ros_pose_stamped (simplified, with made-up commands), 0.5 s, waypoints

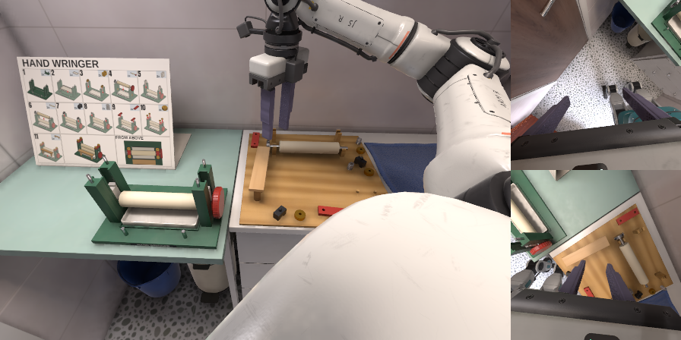R 408 -441 1043, 0 0 -100, -2 -100 0, 50. L 335 286 1176, 0 0 -100, 0 -100 0, 128. Base. Head -48 42. Camera 127 -62 1334, 50 -55 -67, -74 -67 0
right_pose: {position: {x: 0.4076, y: -0.4411, z: 1.0431}, orientation: {x: -1.000, y: 0.008, z: 0.000, w: 0.002}}
right_gripper: {position: 0.0504}
left_pose: {position: {x: 0.3354, y: 0.2857, z: 1.1764}, orientation: {x: 1.000, y: 0.001, z: 0.001, w: 0.001}}
left_gripper: {position: 0.1280}
base: {forward: 0.0000, left: 0.0000, turn_left: 0.000}
head: {pan: -0.831, tilt: 0.734}

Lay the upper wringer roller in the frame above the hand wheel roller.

right_pose: {position: {x: 0.3926, y: -0.5708, z: 0.9732}, orientation: {x: -0.956, y: -0.292, z: 0.001, w: 0.001}}
left_pose: {position: {x: 0.3353, y: 0.2856, z: 1.1765}, orientation: {x: 1.000, y: 0.000, z: 0.001, w: 0.001}}
